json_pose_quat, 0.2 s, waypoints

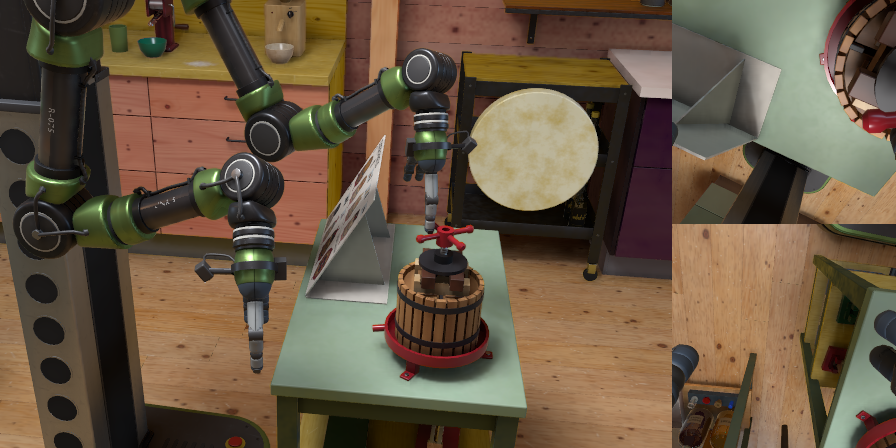R 337 -300 187, 0 0 -100, -26 96 0, 106, tips 0 -62 145, 12 61 146, -12 61 147. L 552 69 273, -8 25 -97, 28 -92 -26, 126, tips 0 76 145, 12 -74 147, -12 -74 147. Base. Camera 606 -1233 856, -14 89 -44, 99 17 2
{"right": {"position": [0.337, -0.300, 0.187], "rotation": [0.000, -0.134, 0.991, 0.000], "gripper": 0.106, "thumb": [0.000, -0.062, 0.145], "index": [0.012, 0.061, 0.146], "middle": [-0.012, 0.061, 0.147]}, "left": {"position": [0.552, 0.069, 0.273], "rotation": [0.128, -0.981, -0.148, 0.019], "gripper": 0.126, "thumb": [0.000, 0.076, 0.145], "index": [0.012, -0.074, 0.147], "middle": [-0.012, -0.074, 0.147]}, "base": [0.000, 0.000, 0.000]}

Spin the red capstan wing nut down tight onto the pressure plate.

{"right": {"position": [0.338, -0.299, 0.187], "rotation": [0.000, -0.135, 0.991, -0.002], "gripper": 0.107, "thumb": [0.000, -0.063, 0.145]}, "left": {"position": [0.613, 0.067, 0.271], "rotation": [0.130, -0.980, -0.148, 0.020], "thumb": [0.000, 0.074, 0.145], "index": [0.012, -0.074, 0.146]}, "base": [-0.001, 0.001, 0.000]}
